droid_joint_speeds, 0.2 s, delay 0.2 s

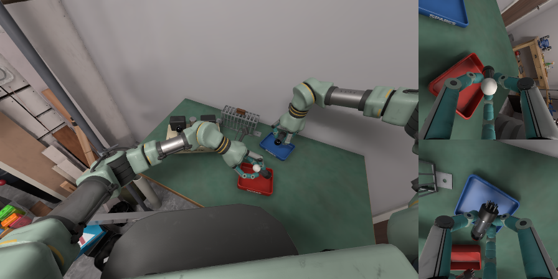R joints 90 54 -110 87 -113 83 -30, 514 -373 67, 0 0 -100, -78 -63 0, 20, tips 0 -27 146, 11 9 142, -6 11 143. L joints 56 7 -76 87 -101 62 -66, 371 -212 91, -31 -78 -54, -21 -50 84, 23, tips 0 20 147, 16 -9 146, -17 -10 147. Torso joints 437. Base. Head -6 50. Camera 95 -3 609, 64 -7 -77, -11 -99 0

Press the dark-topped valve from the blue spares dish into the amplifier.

[0.00, 0.00, 0.00, 0.00, 0.00, 0.00, 0.00, 0.97, 0.000, 0.000, 0.000, 0.000, 0.000, 0.000, 0.000, 0.000, 0.000, -0.09, -0.01, -0.04, -0.11, 0.01, -0.05, -0.10, 0.95, 0.000, 0.000, 0.000, 0.000, 0.000, 0.000, 0.000, 0.000, 0.000, 0.000, 0.000, 0.000, 0.00, 0.00, 0.00]
